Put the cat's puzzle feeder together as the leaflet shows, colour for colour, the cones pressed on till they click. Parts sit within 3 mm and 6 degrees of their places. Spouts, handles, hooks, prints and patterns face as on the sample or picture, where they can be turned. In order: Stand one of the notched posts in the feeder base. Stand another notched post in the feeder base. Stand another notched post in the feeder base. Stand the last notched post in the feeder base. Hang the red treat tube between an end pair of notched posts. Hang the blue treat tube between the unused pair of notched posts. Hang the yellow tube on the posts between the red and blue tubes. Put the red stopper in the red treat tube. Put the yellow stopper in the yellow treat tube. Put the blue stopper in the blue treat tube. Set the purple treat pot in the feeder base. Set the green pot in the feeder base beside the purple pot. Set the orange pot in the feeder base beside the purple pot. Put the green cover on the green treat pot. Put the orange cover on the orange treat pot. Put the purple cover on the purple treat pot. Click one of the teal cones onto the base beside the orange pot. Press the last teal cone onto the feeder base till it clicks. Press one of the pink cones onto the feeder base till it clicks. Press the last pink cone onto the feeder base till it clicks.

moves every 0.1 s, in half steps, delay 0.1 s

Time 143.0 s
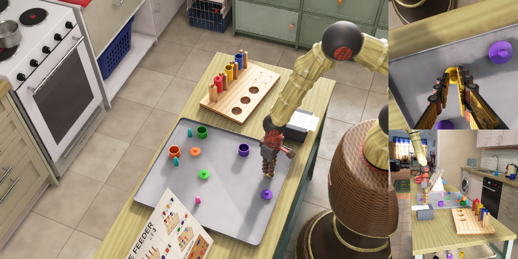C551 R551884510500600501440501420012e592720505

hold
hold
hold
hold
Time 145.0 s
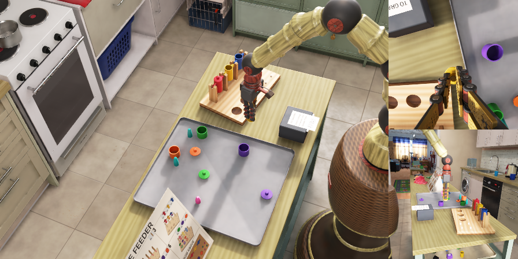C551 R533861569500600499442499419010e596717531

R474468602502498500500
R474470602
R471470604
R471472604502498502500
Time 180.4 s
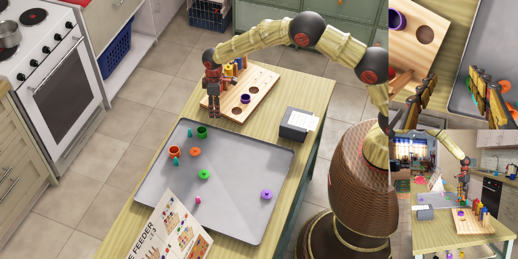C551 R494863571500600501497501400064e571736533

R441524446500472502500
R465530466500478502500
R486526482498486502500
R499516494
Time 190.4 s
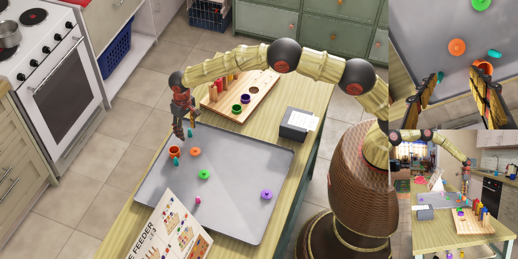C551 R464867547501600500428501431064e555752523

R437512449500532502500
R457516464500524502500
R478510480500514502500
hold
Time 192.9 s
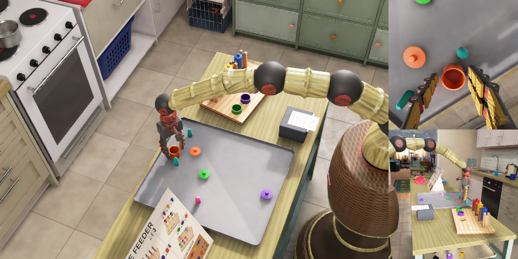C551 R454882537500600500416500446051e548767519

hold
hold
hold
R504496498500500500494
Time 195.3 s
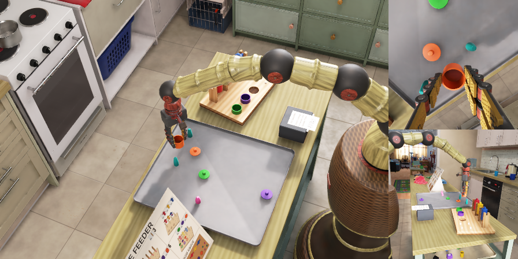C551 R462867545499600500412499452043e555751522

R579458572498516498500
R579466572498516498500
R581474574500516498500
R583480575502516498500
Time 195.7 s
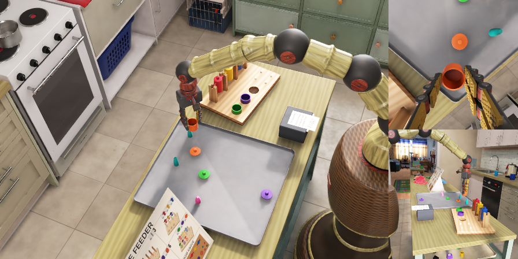C551 R478860560499600499408499462043e565740529

R585484577502516498500
R587488575500516498500
R585492575500516498500
R585494575500518498500
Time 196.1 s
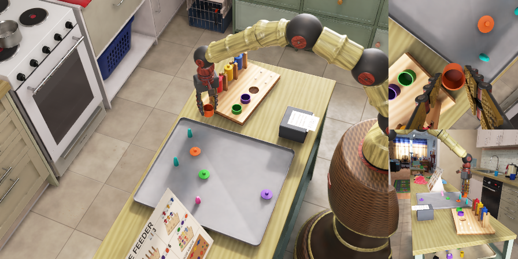C551 R495858576500600499404499473043e575733536

R583498575500518498500
R583500575502516500500
R585504575502516500500
R585508573500516498500
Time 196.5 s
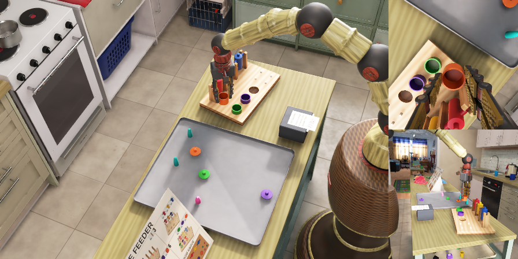C551 R512859592499600500401499484043e583730544

R583510575500516498500
R583516575502516498500
R583520573502516500500
R581526571502516500500
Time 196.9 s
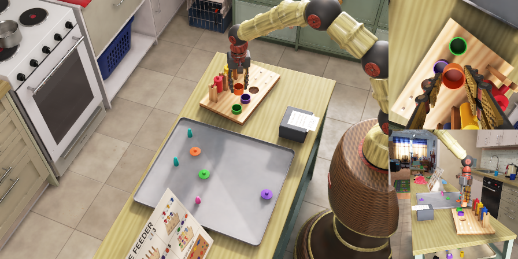C551 R528863608500600499400500496043e591730552

R576534566500516500500
R567540557500514498500
R546540539502510498500
R526532521502508498500
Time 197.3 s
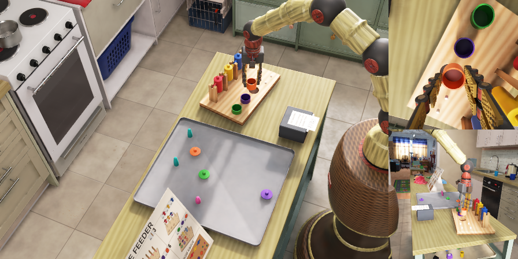C551 R541871620500600499400500506043e595735561

R512518505502504500500
hold
hold
hold
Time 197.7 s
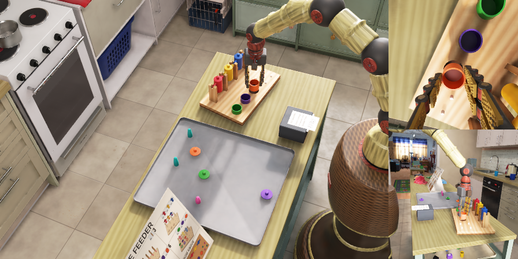C551 R542874621500600500400500507043e595736562

hold
hold
R500496498
R498496498
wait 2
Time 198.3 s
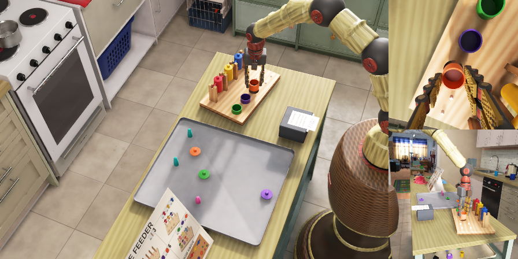C551 R542874621500600500400500507043e594736562

hold
R502498496
R505502494
R505506494
R502508496502500500500
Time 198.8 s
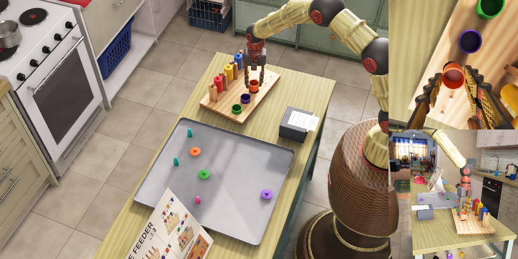C551 R542875621500600500400500507043e594737562

R502508498
R502506498
R502506498
R502506498
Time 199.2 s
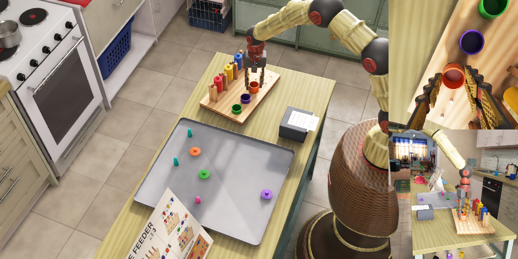C551 R542877621500600500400500507043e594738562

R502508498
R500508498
R500508498
R502506498
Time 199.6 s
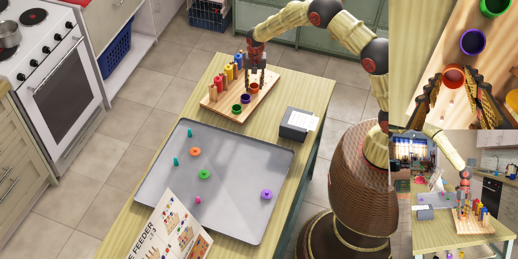C551 R542880620500600500400500507043e593739563

R502502498
hold
hold
R502496498500500500516
hold
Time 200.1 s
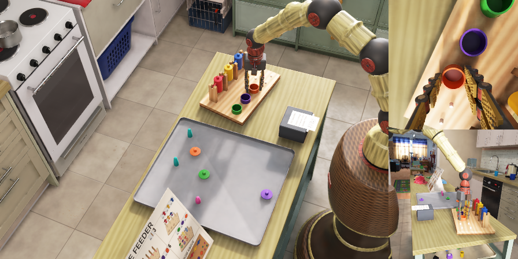C551 R542881621500600500400500507043e593740563

hold
hold
hold
hold
hold
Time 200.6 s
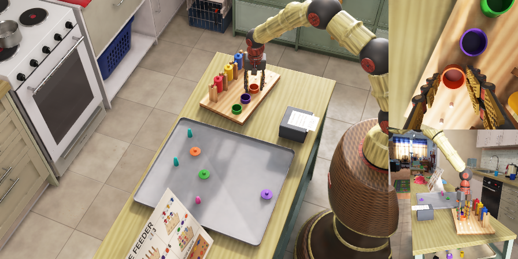C551 R542881621500600500400500507059e593740563

hold
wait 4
R500492496
R499472494
R495450485500496500500
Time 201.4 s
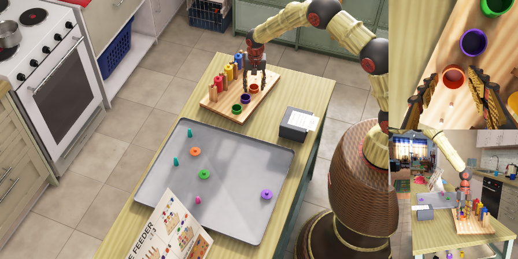C551 R542879620500600500400500507060e593739562

R480440458500486500500
R463448424500478500500
R450464400500472500500
R446476396500472500500
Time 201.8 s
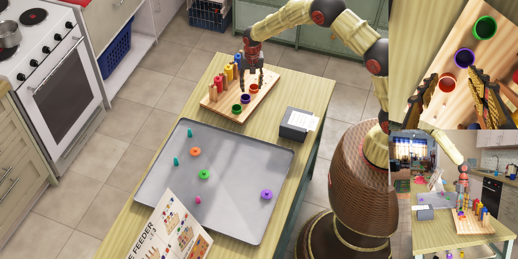C551 R535869607500600501400500494060e592731553

R446488394498472500500
R446490394498472500500
R447494392498470500500
R447494392498472500500
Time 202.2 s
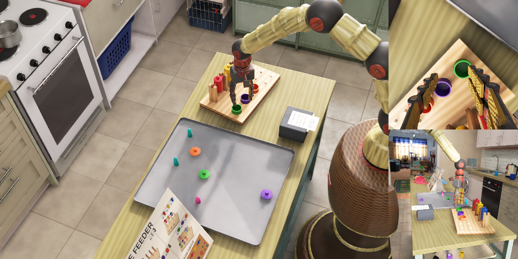C551 R524868586500600501403500474060e587727542

R447496392500472502500
R447496392500472502500
R447498392498472500500
R444498394498472500500
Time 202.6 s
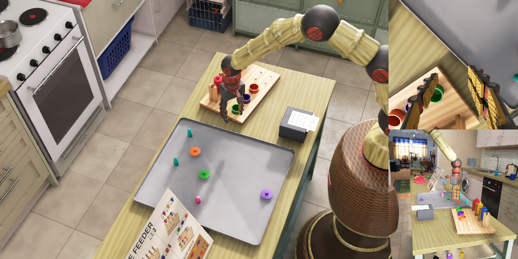C551 R513868564500600501411501455060e582727531

R444500394498470502500
R447500392498470502500
R447500392498472502500
R447502392500472500500
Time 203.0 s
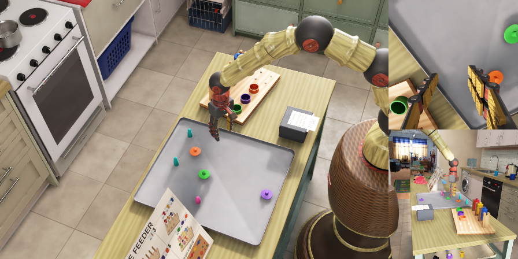C551 R502868542500600500422500438060e576728520

R446504394500472500500
R446506394498472500500
R448506398498474502500
R453508407498474502500
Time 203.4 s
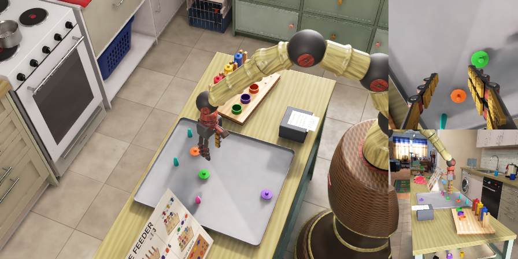C551 R491870521501600501435501424060e569732509

R465510428498480502500
R477512451498486502500
R490508479
hold
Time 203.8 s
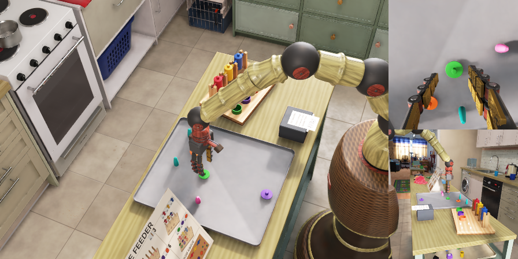C551 R485873509501600500444501417060e565736504

hold
R504496502
R502496500500500500500
hold
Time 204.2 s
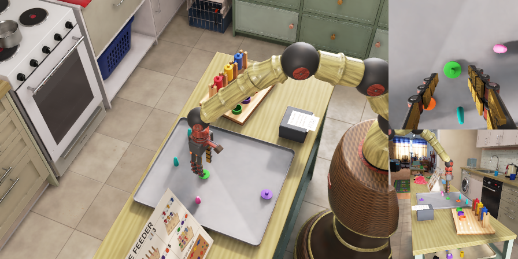C551 R485873509500600500444500417060e566736504

R500506502500500500471
R502522504
R501538506
R504542504
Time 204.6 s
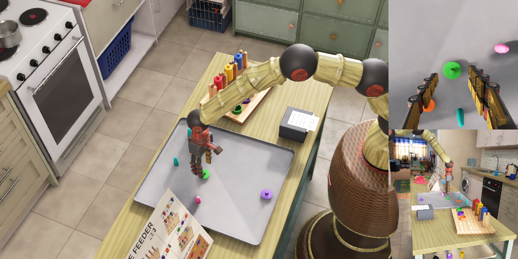C551 R485877510500600500444500417057e564739504

R504538502
R502528502
R502516502
R502504502
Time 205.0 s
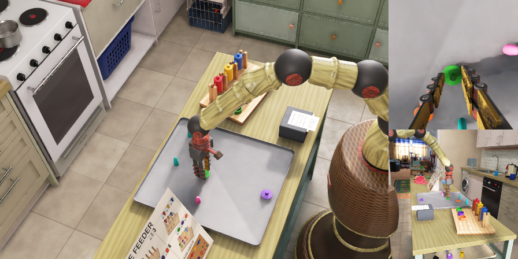C551 R485884510501600500444500417031e561743505

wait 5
R502498502
hold
hold
hold
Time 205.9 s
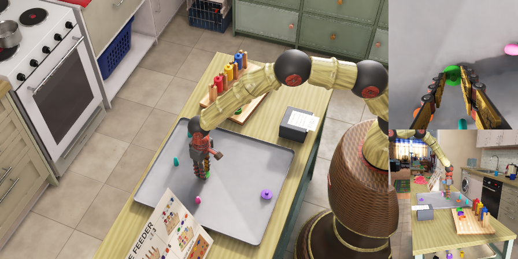C551 R485884510500600500444500417031e561743505

R504496502500498500478
hold
hold
R502496500
hold
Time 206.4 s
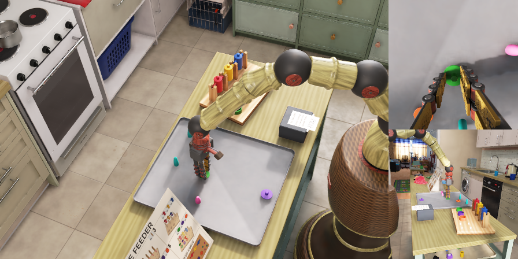C551 R485884510500600500445500417022e561743505

hold
hold
hold
hold
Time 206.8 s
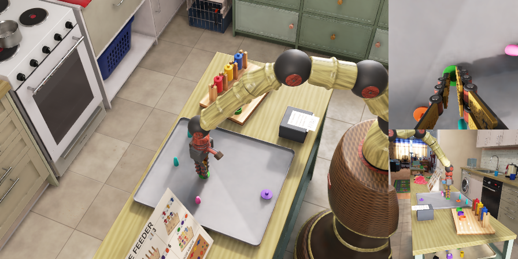C551 R485884510500600500445500417011e561743505

R502496500500500500496
R502496500500500500504
hold
hold
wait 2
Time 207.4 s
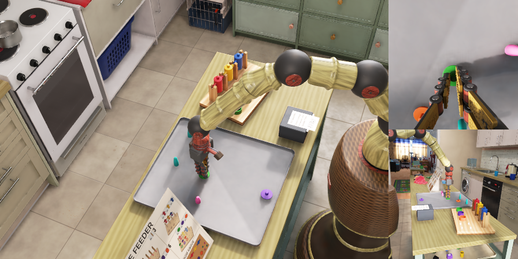C551 R485884510500600500445500417011e561743505

hold
R508482517
R516466536
R530456563
R542460585500502500500
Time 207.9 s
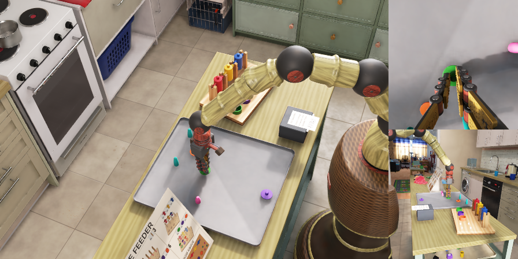C551 R488879517500600500445500417011e565738508

R548464597
R550468602
R550474604
R550478604
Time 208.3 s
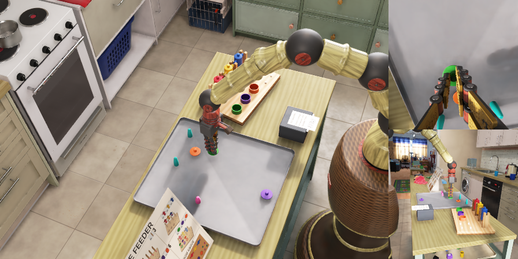C551 R497873537500600500444499417011e572732518

R550480602
R550480602
R550482604
R550482604
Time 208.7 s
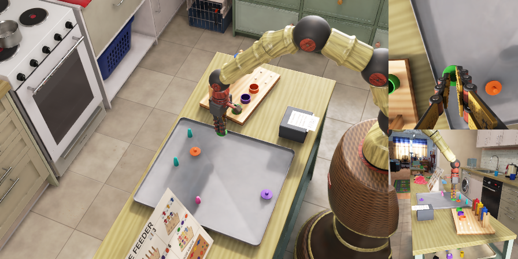C551 R507870558500600500444499417011e578729529

R552486602
R552488602
R550494598
R545498589
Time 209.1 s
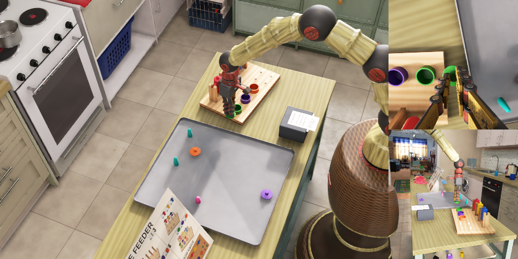C551 R517868579500600499444499417011e584729539

R533504568
R522506544
R512506519
hold
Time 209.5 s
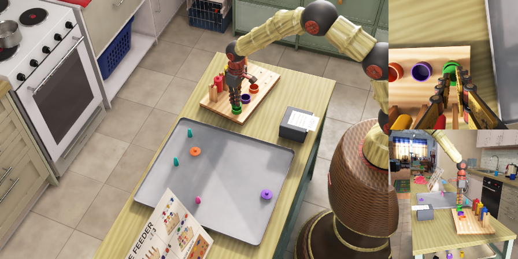C551 R521870590500600500444500417011e585731545

hold
hold
hold
hold
hold
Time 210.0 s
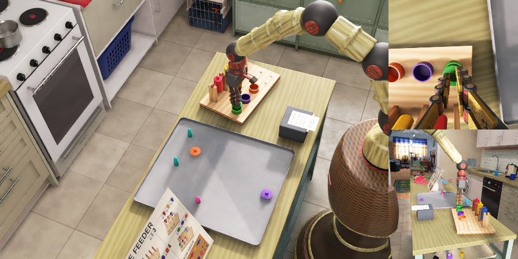C551 R521870590500600500444500417011e585731545

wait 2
R502498496
R502502496
R500506498
R500508498
R500508498
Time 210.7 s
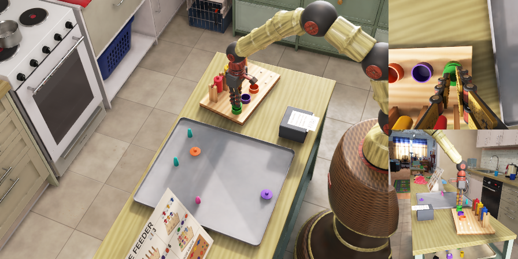C551 R521871590500600500444500417011e584732545

R502508498
R502508498
R502508498
R502508498
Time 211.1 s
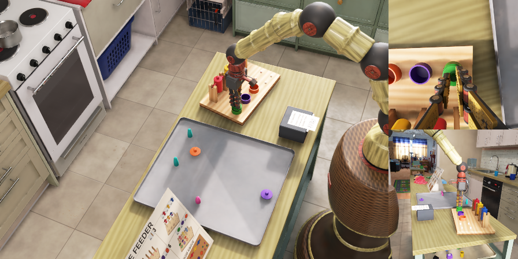C551 R521874590500600500444500417011e584733546

R502508498
R502506498
hold
hold
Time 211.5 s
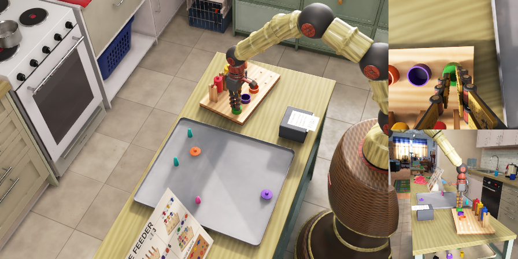C551 R521876590500600500444500417011e583734546

R502498498500500502520
hold
hold
hold
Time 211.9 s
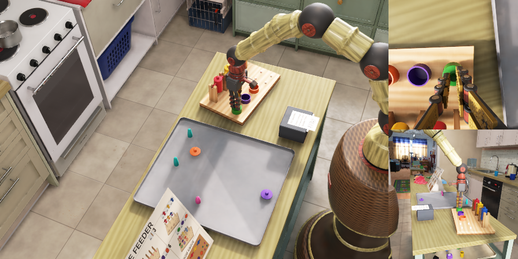C551 R521876590500600500444500417016e583734546

hold
hold
hold
hold
hold
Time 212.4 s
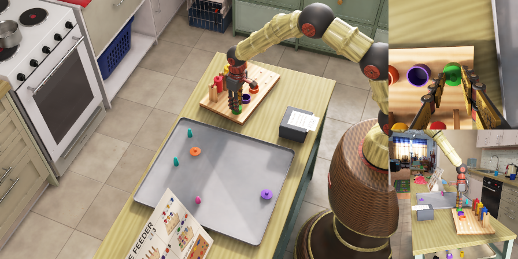C551 R521876590500600500444500417031e583734546

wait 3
R500486496
R497466492
R482454476
R461456452500498500500
R441470430500496498500
